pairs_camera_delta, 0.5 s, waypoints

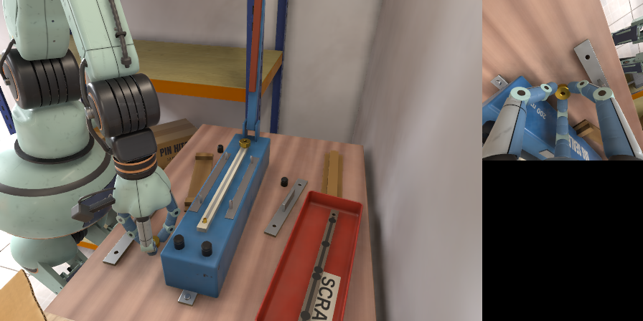R -154 138 563, 0 84 54, -20 -53 82, 20, tips 0 -18 146, 16 9 146, -15 9 146. Base. Camera 453, 1 -84 -54

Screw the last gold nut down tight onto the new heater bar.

position x=+29 y=-72 z=-49 rotation rx=+0.0 ry=-0.1 rz=+0.0 grip=-15 thumb thumb_x=+0 thumb_y=+12 thumb_z=-6 index index_x=-16 index_y=-8 index_z=-9 middle middle_x=+16 middle_y=-9 middle_z=-9 | base forward=+0 left=+0 turn_left=+0.0
